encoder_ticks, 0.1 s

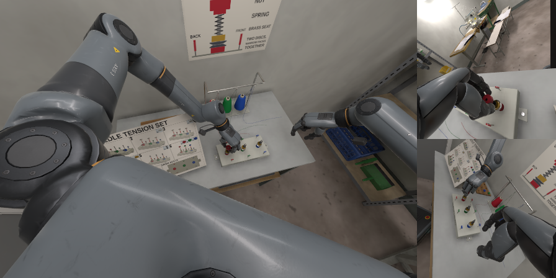R joints 35 69 -41 104 102 -62 -52, 531 -230 222, -1 0 -100, 15 99 -1, 21, tips 17 20 123, 26 72 125, 6 44 75, -13 40 67. L joints 83 47 -129 99 -10 18 66, 414 38 108, 1 0 -100, 21 98 0, 20, tips 17 -27 124, 25 -63 125, 6 -63 124, -14 -43 56. Torso joints 855. Base. Head 22 62. Camera 111 23 741, 43 17 -88, 37 -93 0
2443,2829,1577,3229,3210,1340,1454,21,17,20,123,26,72,125,6,44,75,-13,40,67,2994,2586,585,3173,1933,2252,2796,20,17,-27,124,25,-63,125,6,-63,124,-14,-43,56,855,0,0,2048,2295,2754

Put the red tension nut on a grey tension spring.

2443,2828,1577,3229,3210,1340,1454,21,17,20,123,26,72,125,6,44,76,-13,40,67,2994,2585,585,3172,1935,2252,2798,22,17,-26,124,25,-66,125,6,-65,124,-13,-42,56,855,0,0,2048,2295,2754
